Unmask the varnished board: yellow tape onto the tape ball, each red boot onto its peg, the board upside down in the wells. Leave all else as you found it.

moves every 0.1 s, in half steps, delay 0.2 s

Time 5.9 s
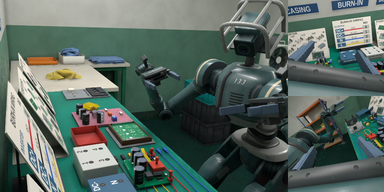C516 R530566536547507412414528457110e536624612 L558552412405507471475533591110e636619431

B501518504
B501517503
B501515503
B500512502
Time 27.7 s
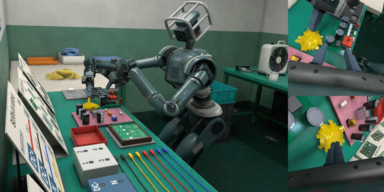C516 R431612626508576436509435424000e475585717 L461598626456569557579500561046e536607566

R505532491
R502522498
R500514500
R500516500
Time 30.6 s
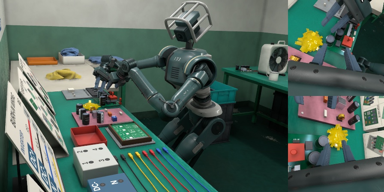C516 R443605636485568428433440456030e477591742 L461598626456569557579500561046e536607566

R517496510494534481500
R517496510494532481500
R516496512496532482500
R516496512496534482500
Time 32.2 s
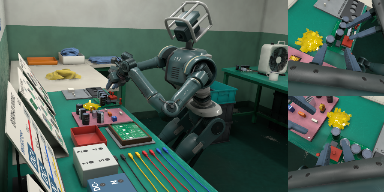C516 R458603646459574446414488549030e479595744 L461598626456569557579500561046e536607566

R511500507497518490500
R506502503500508496500
R502502502
R500500500500500500500
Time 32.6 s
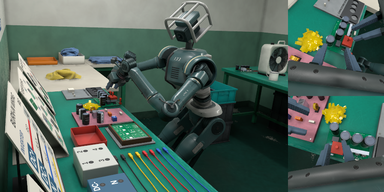C516 R462603649457576452424499565030e479596742 L461598626456569557579500561046e536607566

hold
R496512497500500498500
R493536491500498498500
R493546491498498498500
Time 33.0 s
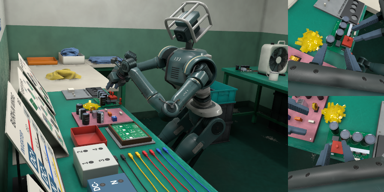C516 R462603649457577452424499566030e479596742 L461598626456569557579500561046e536607566

R495538495
R498528498
R500518500
R500510500
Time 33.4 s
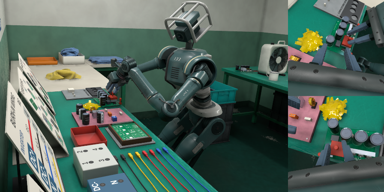C516 R460612647459577451424501565030e481600743 L461598626456569557579500561046e536608566

hold
hold
R500500500500498500470
hold
hold
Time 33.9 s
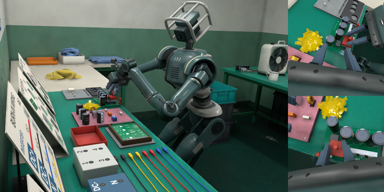C516 R460614647459577451424501565030e482602743 L461598626456569557579500561046e536607566

hold
hold
hold
R500498500
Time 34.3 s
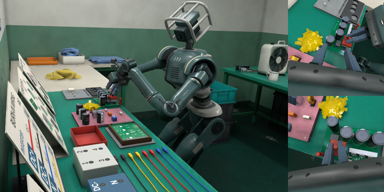C516 R460614647459577451423501564011e482602744 L461598626456569557579500561046e536607566

R500486500
R498470502
R485458510500502500500
R468454522
R447460541
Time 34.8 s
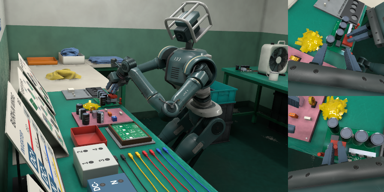C516 R460611647459577451423501564011e481600743 L461598626456569557579500561046e536608566

R426470555500502500500
R415482563500504500500
R413492563
R413498565500504500500
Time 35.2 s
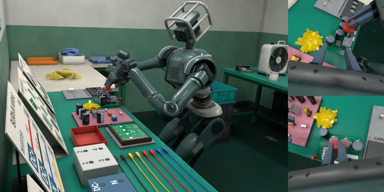C516 R449602655459577451424500565011e480595749 L461598626456569557579500561046e536608566

R413504565
R413506565500504502500
R413508565
R413510563
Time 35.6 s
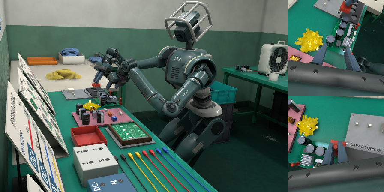C516 R430601669458577452426501567011e483592756 L461598626456569557579500561046e536608566

R413516563500504500500
R415522563
R419526560500504502500
R428526553
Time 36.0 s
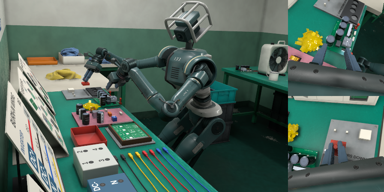C516 R411604683457577453427501569011e483591759 L461598626456569557579500561046e536608566

R443522543
R467512526500502500500
R489504507
hold
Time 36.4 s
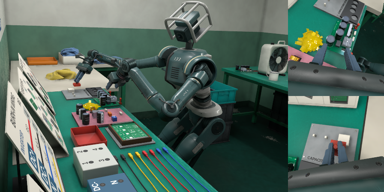C516 R396609695456577454428500570011e482590756 L461598626456569557579500561046e536607566

hold
R487504494
R474510489
R470516486500500502500
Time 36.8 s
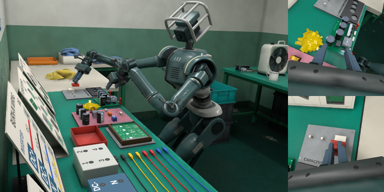C516 R394610695455577454429500570011e482590756 L461598626456569557579500561046e536607566

R472520487
R483520492
R494520497
R500520500
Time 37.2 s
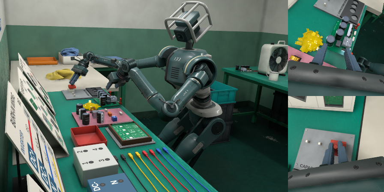C516 R388613693455577454429500570011e479589750 L461598626456569557579500561046e536607566

R500516500
R500510502
R500506500500498500500
hold
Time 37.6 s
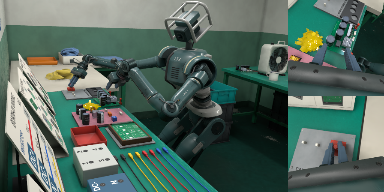C516 R388617692455577454429500570011e479591749 L461598626456569557579500561046e536607566

R500504500
hold
hold
R500504500500500500516
hold
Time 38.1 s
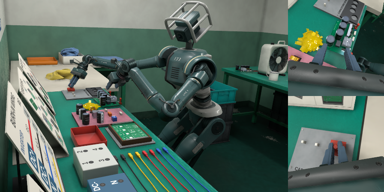C516 R388617692455576454428500570011e479591749 L461598626456569557579500561046e536608566

R500502500
hold
R502486502
R507462505
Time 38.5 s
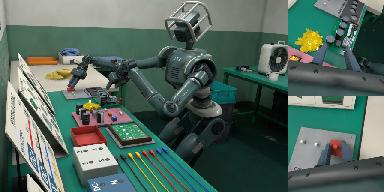C516 R388618692455576454428500570027e479591749 L461598626456569557579500561046e536608566

R528450495500500500503
R557456471
R579470454502498498500
R586480447
